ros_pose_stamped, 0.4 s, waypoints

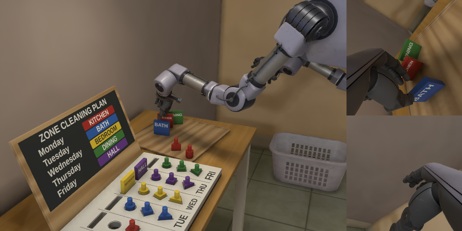R 484 -305 212, 52 -44 -73, 82 1 57, 96, tips 15 -12 123, 26 105 124, 5 106 125, -16 106 122, -40 102 103. L 641 251 101, 31 15 -94, -42 91 0, 25, tips 15 -27 124, 22 -67 125, 5 -67 125, -11 -40 66, -27 -37 59. Base. Camera -482 1346 745, 64 -67 -38, -72 -69 0
right_pose: {position: {x: 0.4837, y: -0.3050, z: 0.2123}, orientation: {x: 0.702, y: 0.612, z: 0.055, w: 0.360}}
right_gripper: {position: 0.0960}
right_thumb: {thumb_x: 0.0150, thumb_y: -0.0121, thumb_z: 0.1231}
right_index: {index_x: 0.0259, index_y: 0.1054, index_z: 0.1244}
right_middle: {middle_x: 0.0050, middle_y: 0.1063, middle_z: 0.1253}
right_ring: {ring_x: -0.0161, ring_y: 0.1062, ring_z: 0.1217}
right_little: {little_x: -0.0397, little_y: 0.1020, little_z: 0.1032}
left_pose: {position: {x: 0.6409, y: 0.2509, z: 0.1015}, orientation: {x: -0.212, y: 0.962, z: 0.039, w: 0.170}}
left_gripper: {position: 0.0254}
left_thumb: {thumb_x: 0.0145, thumb_y: -0.0267, thumb_z: 0.1244}
left_index: {index_x: 0.0222, index_y: -0.0668, index_z: 0.1252}
left_middle: {middle_x: 0.0050, middle_y: -0.0674, middle_z: 0.1254}
left_ring: {ring_x: -0.0113, ring_y: -0.0401, ring_z: 0.0660}
left_little: {little_x: -0.0270, little_y: -0.0372, little_z: 0.0592}
base: {forward: 0.0000, left: 0.0000, turn_left: 0.000}

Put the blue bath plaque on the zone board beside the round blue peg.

right_pose: {position: {x: 0.4820, y: -0.3029, z: 0.2113}, orientation: {x: 0.702, y: 0.612, z: 0.054, w: 0.360}}
left_pose: {position: {x: 0.6390, y: 0.2532, z: 0.1009}, orientation: {x: -0.212, y: 0.962, z: 0.039, w: 0.170}}
left_gripper: {position: 0.0259}
left_thumb: {thumb_x: 0.0146, thumb_y: -0.0259, thumb_z: 0.1242}
left_index: {index_x: 0.0224, index_y: -0.0673, index_z: 0.1252}
left_middle: {middle_x: 0.0050, middle_y: -0.0676, middle_z: 0.1257}
left_little: {little_x: -0.0272, little_y: -0.0372, little_z: 0.0593}
base: {forward: -0.0020, left: 0.0018, turn_left: 0.002}
